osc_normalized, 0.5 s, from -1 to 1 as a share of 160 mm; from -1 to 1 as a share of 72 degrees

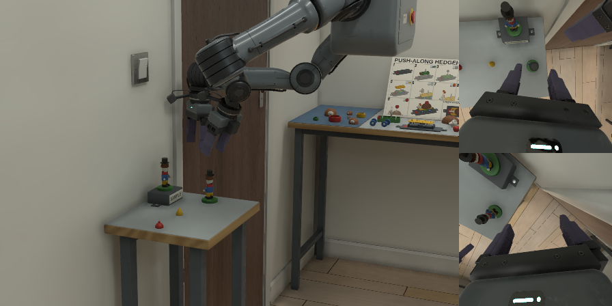R 527 26 149, 5 6 -100, 73 -68 0, 94. L 417 143 162, 40 -12 -91, -27 -96 1, 54. Camera -435 2007 633, 38 -89 -23, -92 -40 0

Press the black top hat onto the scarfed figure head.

[0.000, 0.000, 0.000, 0.000, 0.000, 0.000, -1.00, -0.063, 0.020, 0.252, -0.004, 0.003, -0.002, -1.00]
